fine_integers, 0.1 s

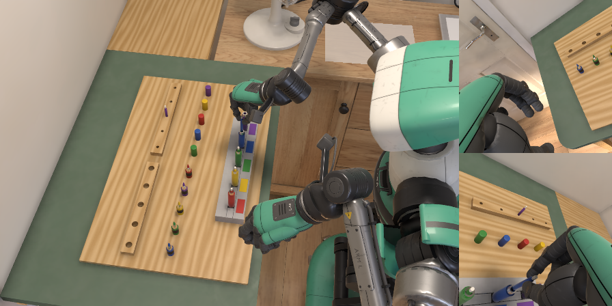R 486 -138 150, 8 -7 -99, 87 -49 10, 0, tips 16 37 124, 17 55 126, 7 44 67, -10 42 59, -21 41 54. L 381 248 279, 0 -1 -100, -99 -15 1, 42, tips 15 -18 124, 23 -75 125, 6 -75 125, -10 -40 66, -21 -39 59. Base. Camera 387 698 1121, 9 -59 -80, -99 -15 0
48586,-13752,14975,26270,15360,497,0,1583,3676,12435,1675,5481,12562,666,4440,6666,-965,4167,5867,-2150,4050,5365,38075,24841,27950,23710,-20450,51,4182,1513,-1807,12426,2341,-7479,12545,627,-7500,12516,-1026,-4025,6627,-2130,-3948,5911,0,0,0

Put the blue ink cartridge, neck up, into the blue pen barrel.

48511,-13763,14738,26271,15363,495,41,1626,4217,12309,1737,4971,12401,667,4438,6652,-973,4137,5886,-2107,3998,5424,38071,24848,27948,23710,-20447,52,4180,1523,-1729,12388,2339,-7486,12544,624,-7505,12512,-1029,-4029,6644,-2097,-3951,5911,0,-5,2
